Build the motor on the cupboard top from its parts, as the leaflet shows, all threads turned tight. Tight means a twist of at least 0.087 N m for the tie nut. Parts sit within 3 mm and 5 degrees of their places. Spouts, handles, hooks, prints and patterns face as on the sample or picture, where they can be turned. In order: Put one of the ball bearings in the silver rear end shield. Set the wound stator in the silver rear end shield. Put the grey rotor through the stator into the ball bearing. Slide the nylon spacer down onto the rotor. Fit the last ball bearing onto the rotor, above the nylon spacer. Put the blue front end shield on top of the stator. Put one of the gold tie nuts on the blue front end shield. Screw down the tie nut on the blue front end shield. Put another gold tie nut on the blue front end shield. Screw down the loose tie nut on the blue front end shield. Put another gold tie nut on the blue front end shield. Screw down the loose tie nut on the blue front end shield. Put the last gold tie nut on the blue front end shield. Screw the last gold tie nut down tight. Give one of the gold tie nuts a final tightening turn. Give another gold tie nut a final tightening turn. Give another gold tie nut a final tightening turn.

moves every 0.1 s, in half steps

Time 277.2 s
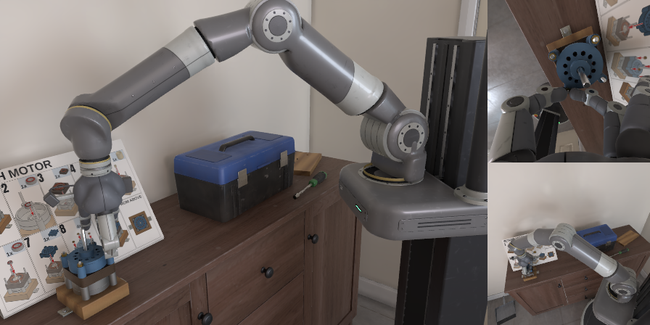C518 R424609447500600501450499586003t500485658i530623659m500511661r470621660e512499465

R500500500498568500500t500504498i500498502m500496497r500499500
R500500500500602500500t500505498i500496503m500495497r500498501
R500500500500608500500t500503498i500498502m500496498e505504474
R500500500500608500500t500501499i500501499m500498499r500504497
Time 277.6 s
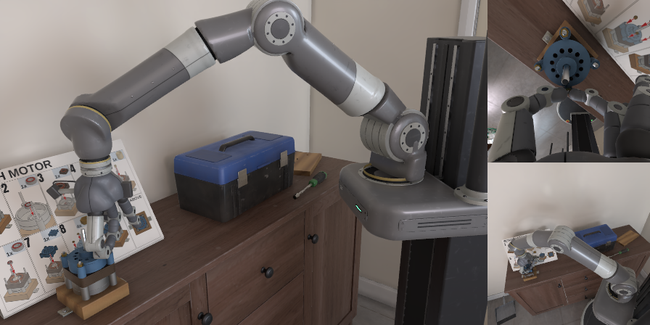C518 R424609447500600500513500599003t500485658i530619662m500511660r470615665e513499460

R500500500500600500500t500499500i500503498m500501500
R500500500502562500500t500498500
Ri500501499
R500500500500502500500t500499500
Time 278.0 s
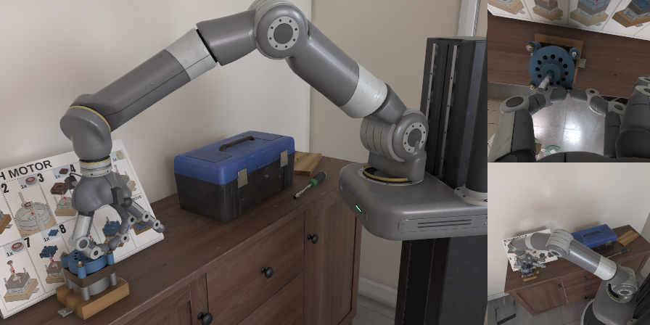C518 R424609447500600500558500581005t500484658i530621661m500512660r470620661e514500456

R500500500i500502498m500501500r500502499
R500500500500492500500i500504497r500503498
R500500502500452500500m500501500r500503497
R500500502500412500500t500501500i500504496r500503497
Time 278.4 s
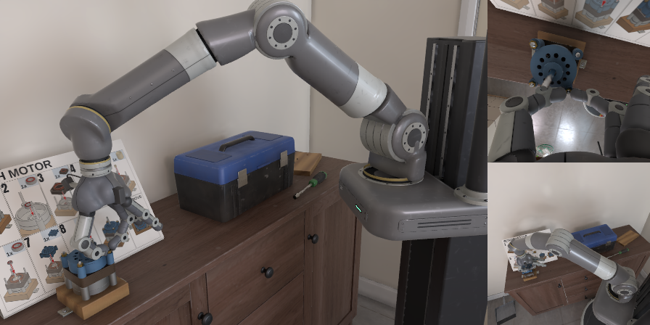C518 R424610447500600500544500590006t500484658i530622659m500513660r470622660e514500457

R500500502500396500500
R500500500500392500500t500505500m500495500r500502498
R500498500500392500500t500501500i500501499r500501499
R498498500500408500500m500498500
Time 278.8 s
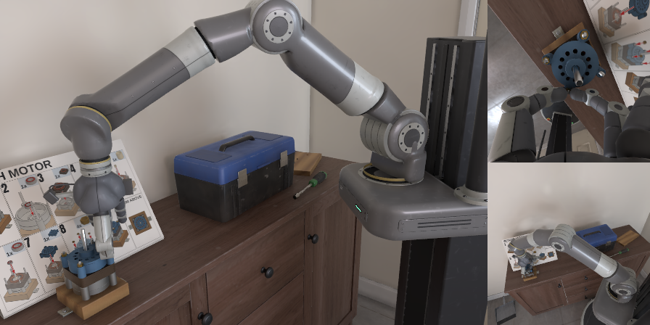C518 R424609447500600500464499593003t500485659i530624657m500512661r470624657e513499464

R500500500500486500500t500503497i500499501m500496497r500499501
R500500500500568500500t500505497i500494505m500495496r500494505
R502500500500602500500t500506497i500493506m500494496r500493506
R502500500500610500500t500504498i500495504m500495497r500495504
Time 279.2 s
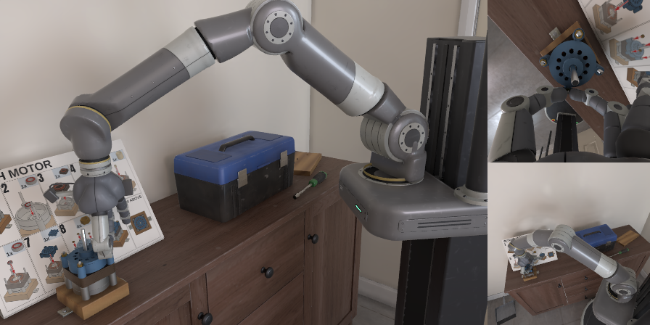C518 R424609447500600500492500600003t500485658i530620661m500511660r470620661e513499461

R500500500500610500500t500501499i500502498m500498499r500502498e505504474
R500500500500592500500t500499500i500505496m500501500r500505496
R500500500500514500500t500497500i500505496m500502500r500505496
R500500500500432500500
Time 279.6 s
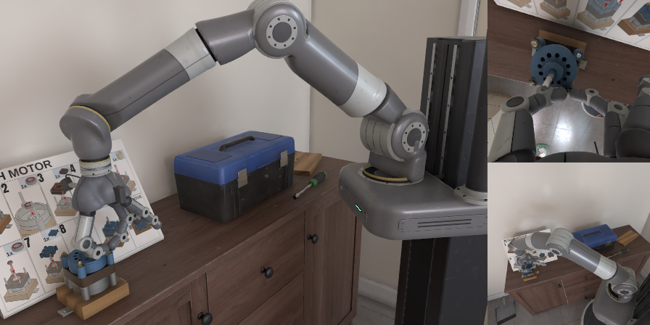C518 R424610447500600500544500590004t500484658i530623658m500512660r470623658e514500458

R500500502500396500500t500499500m500501500
R500500502500390500500t500505500i500501499m500495500r500501499
R498500500500392500500t500506499
R498498500500408500500t500503499i500501499m500494499r500501499
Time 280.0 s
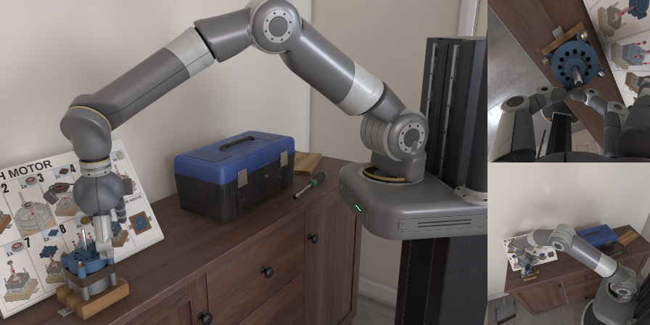C518 R424609447500600500464499593003t500485659i530624657m500512661r470624657e512499464

R500500500500486500500t500503497i500499501m500495496r500499501
R502502500498568500500i500494505m500494495r500494505
R502502500498604500500t500506496i500493506m500492495r500493506
R502500500500610500500t500505498i500495504m500494497r500496504
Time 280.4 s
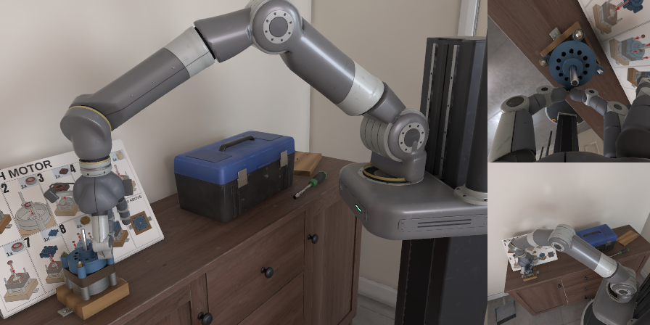C518 R424610447500600500492500600003t500485658i530620661m500511660r470620661e513499462

R502500500502608500500t500501499i500502498m500498499r500502498
R500500500500592500500t500499500i500505496m500501500r500505496
R500500500500514500500t500497500i500505496m500502500
R500500500500432500500
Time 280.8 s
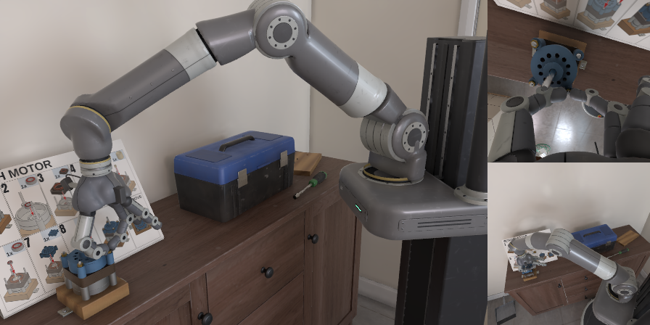C518 R424610447500600500544500590004t500484658i530623658m500512661r470623658e514500457

R500500500500396500500t500499500
R500500500500392500500t500506499i500502499m500495499r500501499e490496539
R500500500500392500500m500494499
R498498500500408500500m500499500
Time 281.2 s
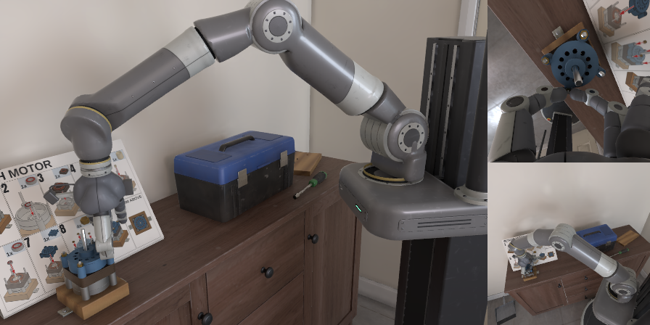C518 R424610447500600500464500593004t500485659i530625657m500512661r470624658e512499465

R500500500500486500500t500502498i500499501m500496497r500500499
R500502502500568500500t500504496i500497502m500492495r500498502
R500500502500602500500t500507495i500493506m500488493r500494505
R500500500500608500500t500506497m500491495
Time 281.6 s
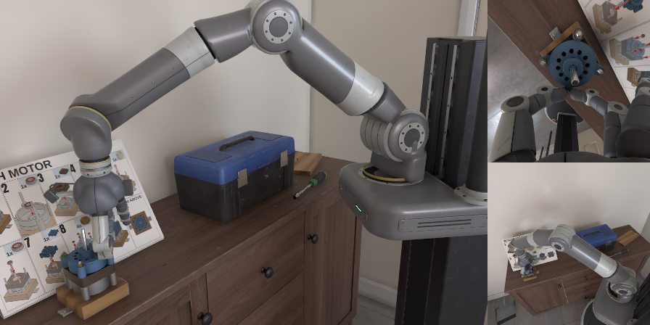C518 R424610447500600500492500600004t500485658i530621660m500512660r470620662e513499462

R500500500500608500500t500502499i500501500m500497499r500501500
R500500500500594500500t500499500i500505496m500501500r500504497
R500500500500516500500t500498500m500502500
R500500500500432500500
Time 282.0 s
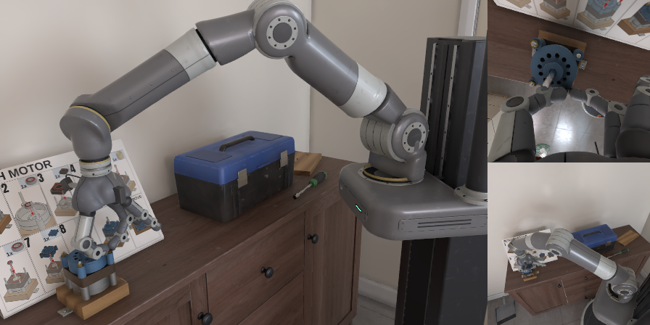C518 R424610447500600500544500590005t500484659i530622659m500513661r470620661e514500457

R500500502500396500500t500499500
R500500500500390500500t500505499i500502498m500495499r500504496
R500500498500392500500t500506499
R500500500500408500500i500501499m500495500r500503497
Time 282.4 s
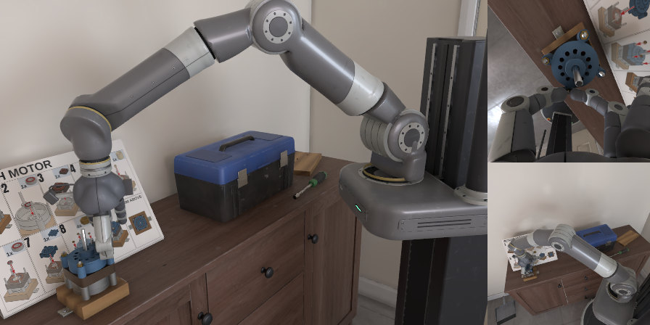C518 R424610447500600500464500593004t500485659i530624657m500512661r470623658e512499464

R500500502500486500500t500502498m500497498r500501499
R500502502500568500500t500504496i500495504m500492495r500495504
R500502500500602500500t500507495i500493506m500489493r500493506e504504478
R500500500500610500500t500506496i500495504m500491495r500495504
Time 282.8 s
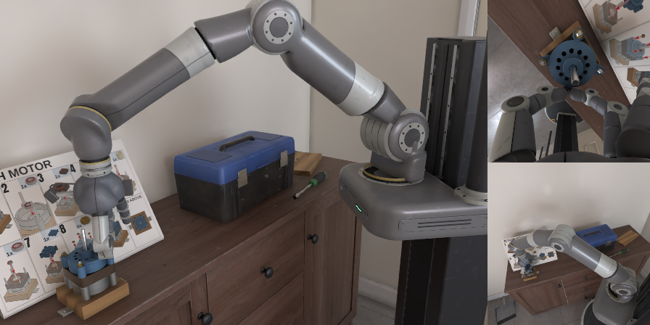C518 R424610447500600500492500600003t500485658i530621660m500511660r470621660e513499462

R500500500500610500500t500502499i500502499m500497499r500502499
R500500500500600500500t500499500i500505496m500501500r500505496
R500500500500560500500t500498500i500505496m500502500r500504496
R500500500500518500500m500502500r500502498
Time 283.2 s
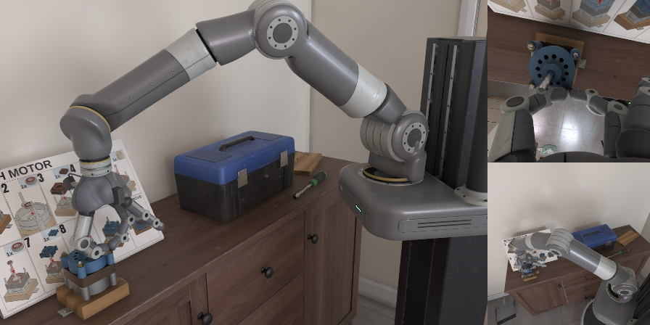C518 R424610447500600500557500582004t500485658i530624658m500512660r470622659e514500456

R500500500500502500500t500499500m500502500r500505496
Rr500505496
R500500500500492500500r500502498
R500500500500454500500t500501500
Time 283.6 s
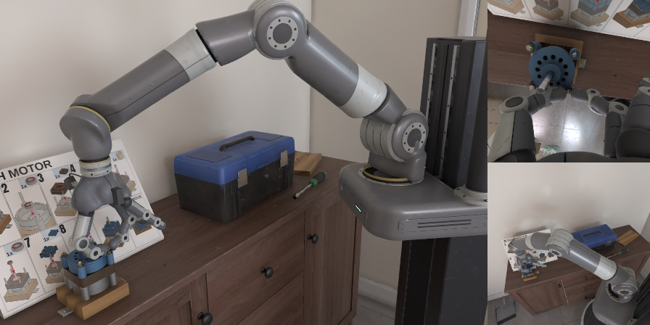C518 R424610447500600500556500583007t500484658i530625657m500514660r470625657e514500457

R500500500500416500500r500501499
R500500502500400500500
R500500502500398500500
R500500500500398500500r500502498
